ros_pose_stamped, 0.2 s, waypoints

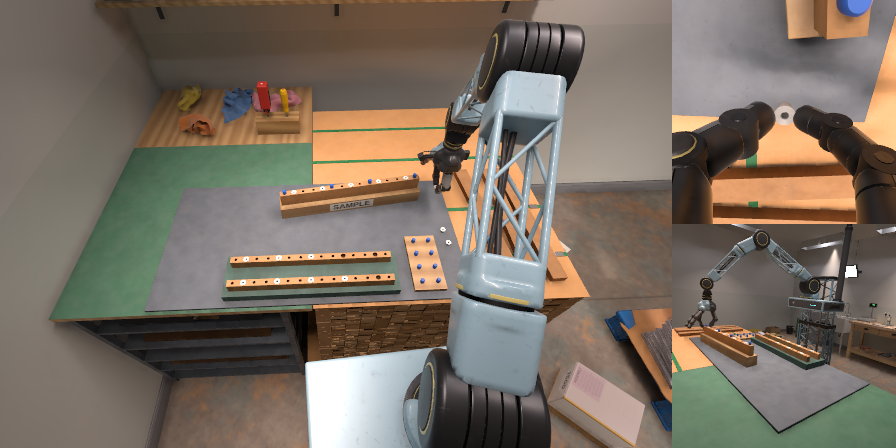R 786 -257 94, 1 0 -100, 100 -7 1, 13, tips 0 -19 176, 30 114 165, 0 18 178, -30 116 164. Camera 14 195 939, 60 -7 -80, -11 -99 0
pose: {position: {x: 0.7864, y: -0.2566, z: 0.0938}, orientation: {x: 0.731, y: 0.683, z: 0.004, w: 0.002}}
gripper: {position: 0.0133}
thumb: {thumb_x: 0.0000, thumb_y: -0.0191, thumb_z: 0.1759}
index: {index_x: 0.0303, index_y: 0.1140, index_z: 0.1651}
middle: {middle_x: 0.0000, middle_y: 0.0175, middle_z: 0.1784}
ring: {ring_x: -0.0303, ring_y: 0.1158, ring_z: 0.1641}

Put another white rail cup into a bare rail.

pose: {position: {x: 0.7698, y: -0.2246, z: 0.1338}, orientation: {x: 0.736, y: 0.677, z: -0.001, w: -0.002}}
gripper: {position: 0.0009}
thumb: {thumb_x: 0.0000, thumb_y: -0.0163, thumb_z: 0.1744}
index: {index_x: 0.0303, index_y: 0.1107, index_z: 0.1676}
middle: {middle_x: 0.0000, middle_y: 0.0121, middle_z: 0.1766}
ring: {ring_x: -0.0303, ring_y: 0.1112, ring_z: 0.1673}
